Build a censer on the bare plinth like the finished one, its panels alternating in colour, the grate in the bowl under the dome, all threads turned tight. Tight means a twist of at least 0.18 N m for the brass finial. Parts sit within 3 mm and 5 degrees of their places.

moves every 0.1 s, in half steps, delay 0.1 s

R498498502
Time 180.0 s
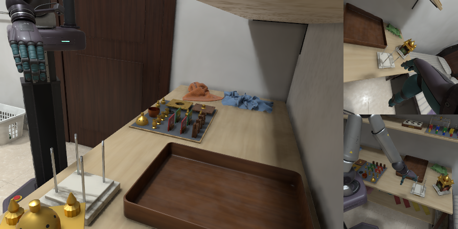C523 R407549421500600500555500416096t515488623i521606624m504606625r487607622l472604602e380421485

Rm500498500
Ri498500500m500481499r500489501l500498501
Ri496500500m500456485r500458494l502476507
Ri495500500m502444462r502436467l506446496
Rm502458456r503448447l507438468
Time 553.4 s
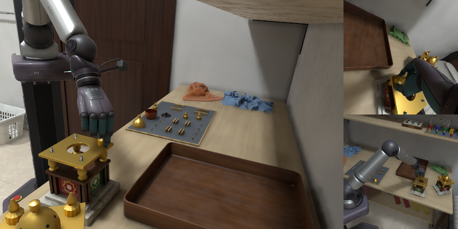C523 R462581388499600499555500417010t516529624i515564626m506545569r490541562l479541556e394475457

Rt500496500
Rt493497500i505502500
Rt487502500i511498500
Rt484506500i515494500
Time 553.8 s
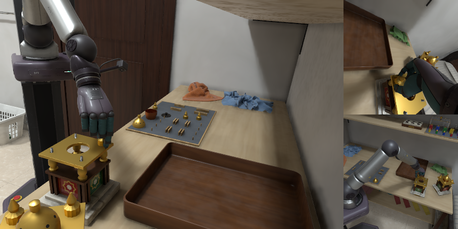C523 R462581388499600499555500417016t510526624i520568626m506545569r490541562l479541556e394475457

Rt489508500i511492500
Rt497509499i503491499
Rt506512499i496489498
Rt510513498i493487496
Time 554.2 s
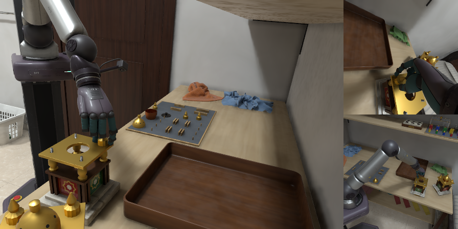C523 R462581388499600500555500417003t500534624i530559625m506545569r490541562l479541556e394475457

Rt511508499i495491497
Rt511508499i495491497
Rt511508498i495492496
Rt512508498i494492496
Rt512509497i493491496
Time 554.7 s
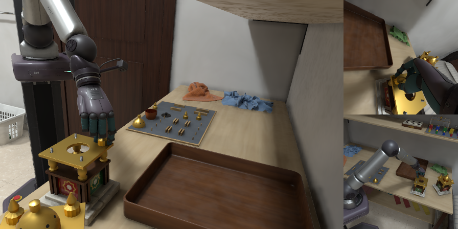C523 R462581388499600499555500417004t504534624i526560626m506545569r490541562l479541556e394475457

Rt513510497i493490496
Rt513511496i494489496
Ri496488496
Rt510514496
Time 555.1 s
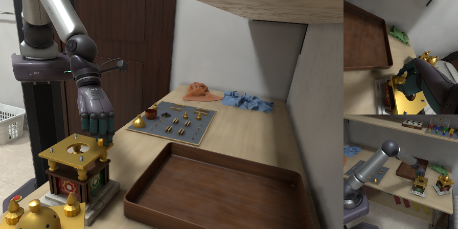C523 R462581388499600499555500417009t510530624i519563626m506545569r490541562l479541556e394475457

Rt504500500i498501500
Rt503497500i499504500
Rt501496500i498504500
Rt497497499i503503499
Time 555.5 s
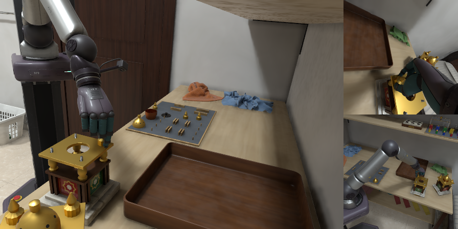C523 R462581388499600499555500417012t516528625i516566626m506545569r490541562l479541556e394475457

Rt490500500i509500500
Rt485504500i514496500
Rt485507500i513493500
Rt493509499i507492499
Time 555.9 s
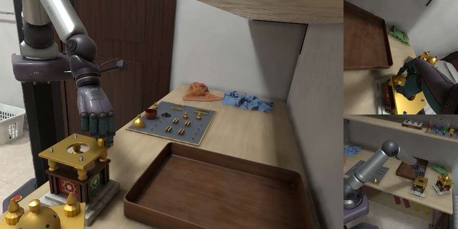C523 R462581388499600499555500417014t508527624i524567626m506545569r490541562l479541556e394475457

Rt502511499i498490498
Rt509513499i493487497
Rt512508500
Rt511508499i495491497
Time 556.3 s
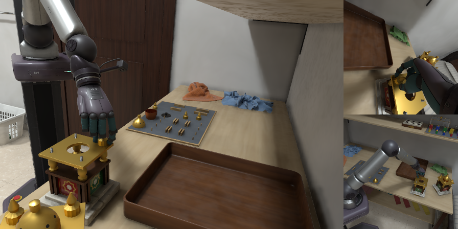C523 R462581388499600499555500417002t502535624i528558625m506545569r490541562l479541556e394475457

Ri495492497
Rt511508498i494491497
Rt512509497i494491496
Rt513509497i494491496
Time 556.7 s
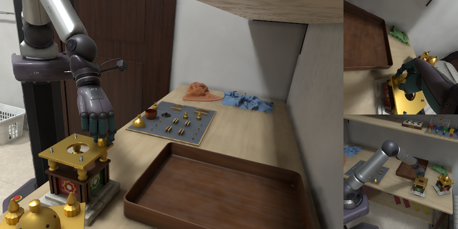C523 R462581388499600499555500417004t504534624i526560626m506545569r490541562l479541556e394475457

Rt513511496i494490495
Rt512512496i494489496
Rt511513496
Rt505500500i497500500
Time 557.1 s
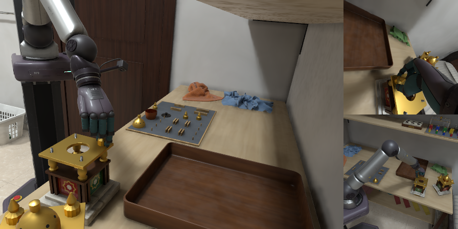C523 R462581388499600499555500417010t512530624i518564626m506545569r490541562l479541556e394475457

Rt502498500i499502500
Rt500496500i499504500
Rt499497499i501503499
Rt493499500i507501500
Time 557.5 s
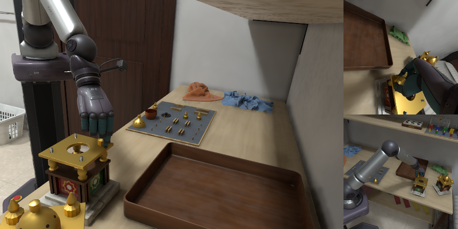C523 R462581388499600499555500417014t516527624i515567626m506545569r490541562l479541556e394475457

Rt487503500i513497500
Rt484507500i514494500
Rt489508500i509492500
Rt498510499i501491499
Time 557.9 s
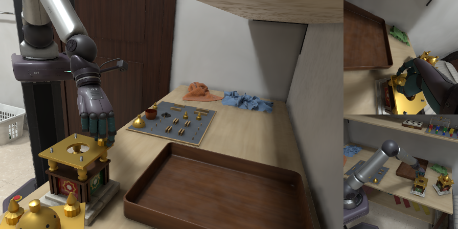C523 R462581388499600500555500417012t504528625i527565626m506545569r490541562l479541556e394475457

Rt507512499i495488498
Rt510513498i493488496
Rt511507499i495492497
Rt511507499i495492497
